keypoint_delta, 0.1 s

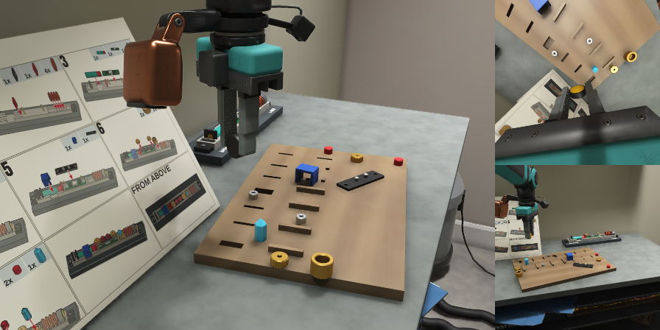R -11 223 585, 0 100 -1, 61 -1 -79, 28. Camera 358, 0 40 92, 100 -1 0

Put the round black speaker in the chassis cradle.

R498468572530500506474500496
